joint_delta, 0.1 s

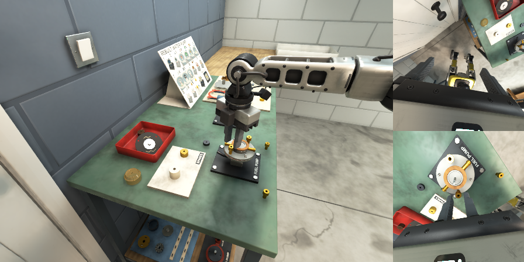R joints 101 60 -103 98 -85 85 115, 454 -309 118, 0 0 -100, -98 -22 0, 26. L joints 157 22 -124 77 -32 104 -137, 380 136 457, 0 0 -100, 0 -100 0, 110. Torso joints 430. Base. Head -25 36. Camera 119 -37 458, 73 -34 -59, -42 -91 0

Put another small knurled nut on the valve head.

R527514520516517541428500 B500500500
